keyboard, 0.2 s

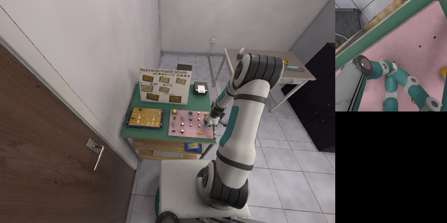R 313 860 473, 1 100 0, -100 1 8, 4, tips 0 -10 145, 104 -34 137, 6 8 146, -6 8 146, -103 -33 137. Base. Camera 897, 0 82 58, 100 0 0

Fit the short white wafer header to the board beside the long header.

> a2 r22 z13 index -3 1 2 little 3 1 2
